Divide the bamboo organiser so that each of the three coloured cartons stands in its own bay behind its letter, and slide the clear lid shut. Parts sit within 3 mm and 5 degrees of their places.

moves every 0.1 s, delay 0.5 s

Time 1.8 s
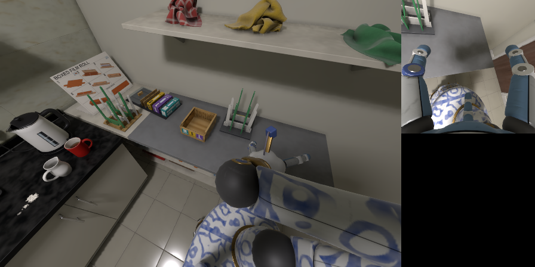C551 R553595300564562545556502417142t500418647i571541647m429541647e584540234

hold
B500502500
B501506500
B503512500
B504518500
B505523500
B506529500
B507534500
B508540499
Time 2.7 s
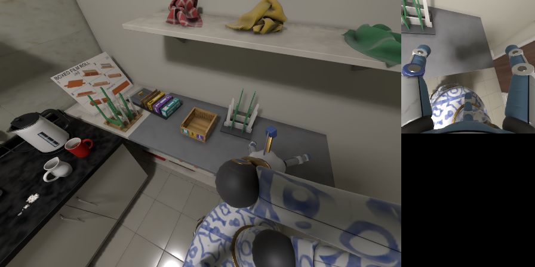C551 R553595300564562545556503417142t500418647i571541647m429541647e584540234

B509544499
B510548500
B511552500
B512555499
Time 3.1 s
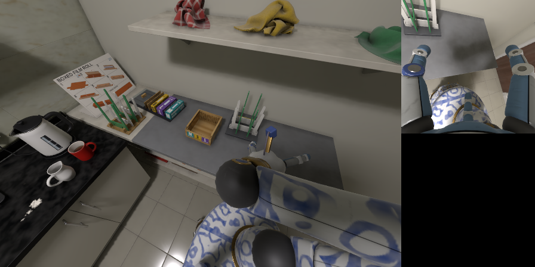C551 R553595300564562545556503417142t500418647i571541647m429541647e585540233

B512558499
B512560500
B512562500
B513563500
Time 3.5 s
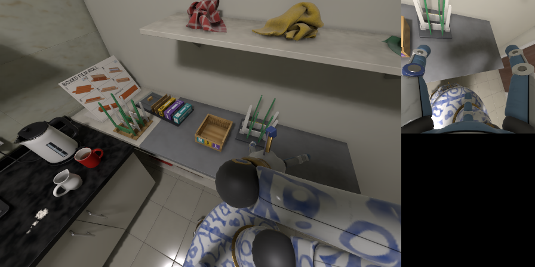C551 R553595300564562545556503417142t500418647i571541647m429541647e586540232

B513563499
B513563499
B513562499
B513561500
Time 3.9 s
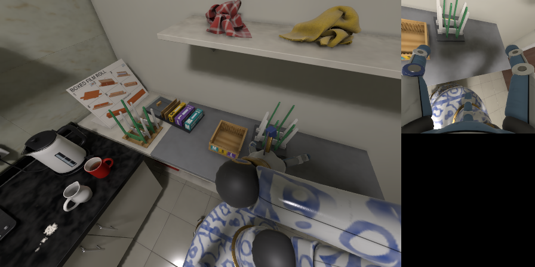C551 R553595300564562545556502417142t500418647i571541647m429541647e587540232

B512559500
B512556500
B511553499
B510550499
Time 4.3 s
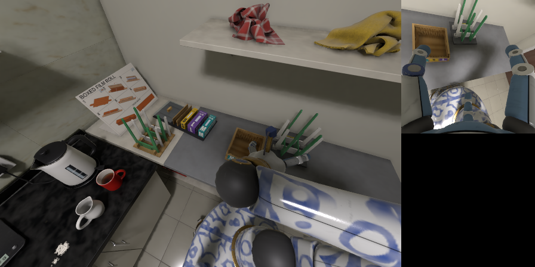C551 R553595300564562545556502417142t500418647i571541647m429541647e587540232

B509546500
B509542500
B508537500
B507532500
